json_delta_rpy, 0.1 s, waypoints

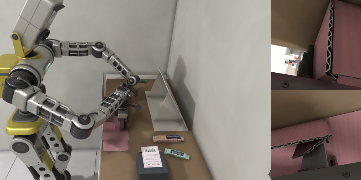R 478 -91 31, 0 0 -100, 0 -100 0, 0. L 429 112 33, -59 0 -81, 0 -100 0, 9. Base. Camera 432 -978 808, 10 85 -52, 99 -9 6

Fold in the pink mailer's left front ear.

{"right": {"position": {"x": 19.7, "y": 14.4, "z": 0.1}, "rotation": {"roll": 0.1, "pitch": 0.0, "yaw": 0.0}}, "left": {"position": {"x": -2.9, "y": 1.0, "z": -4.9}, "rotation": {"roll": -0.2, "pitch": 1.8, "yaw": 0.2}, "grip": 0.07}, "base": {"forward": -0.1, "left": 0.0, "turn_left": 0.0}}
